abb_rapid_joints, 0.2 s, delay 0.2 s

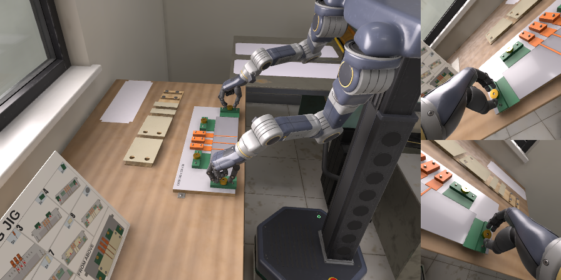R joints 84 48 -112 118 17 -69 50, 419 -228 873, 0 0 -100, 100 -9 0, 24, tips 14 28 124, 23 67 125, 5 67 125, -10 43 56, -22 42 51. L joints -76 28 106 117 -3 -80 -43, 418 230 872, -1 0 -100, -100 7 1, 24, tips 13 -28 124, 24 -66 125, 5 -68 126, -10 -43 56, -22 -42 51. Torso joints 619. Base. Camera 397 978 1578, 7 -80 -60, -100 -9 1
T_ROB_R: MoveAbsJ [83.7,48.3,-111.5,118.0,16.7,-68.7,50.3], vmax, fine, tool0;
T_ROB_R: g_MoveTo 23.9;
T_ROB_R: Set_thumb [14.3,27.9,124.2];
T_ROB_R: Set_index [23.2,66.7,125.2];
T_ROB_R: Set_middle [5.4,66.9,125.2];
T_ROB_R: Set_ring [-10.1,42.7,55.7];
T_ROB_R: Set_little [-21.7,41.6,50.7];
T_ROB_L: MoveAbsJ [-76.2,28.2,105.9,117.0,-3.1,-79.5,-42.9], vmax, fine, tool0;
T_ROB_L: g_MoveTo 24.1;
T_ROB_L: Set_thumb [13.2,-27.9,124.1];
T_ROB_L: Set_index [24.3,-66.2,125.1];
T_ROB_L: Set_middle [4.6,-67.7,126.0];
T_ROB_L: Set_ring [-10.1,-42.5,56.0];
T_ROB_L: Set_little [-21.7,-41.8,50.9];
Set_torso [619.3];
Set_base [0.0,0.0,0.0];

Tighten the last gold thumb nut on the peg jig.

T_ROB_R: MoveAbsJ [80.2,71.3,-114.1,111.0,57.6,-39.4,9.8], vmax, fine, tool0;
T_ROB_R: g_MoveTo 26.0;
T_ROB_R: Set_thumb [15.3,26.4,124.2];
T_ROB_R: Set_index [23.1,67.4,125.3];
T_ROB_R: Set_middle [6.4,67.2,125.2];
T_ROB_R: Set_ring [-10.0,40.5,63.0];
T_ROB_R: Set_little [-20.7,38.4,55.0];
T_ROB_L: MoveAbsJ [-80.9,51.3,108.5,116.1,-44.1,-56.6,-5.6], vmax, fine, tool0;
T_ROB_L: g_MoveTo 26.8;
T_ROB_L: Set_thumb [14.2,-25.4,124.1];
T_ROB_L: Set_index [23.3,-67.4,125.1];
T_ROB_L: Set_middle [5.6,-68.2,125.1];
T_ROB_L: Set_ring [-10.1,-41.5,60.0];
T_ROB_L: Set_little [-20.8,-38.6,55.0];
Set_base [-0.1,0.0,0.0];
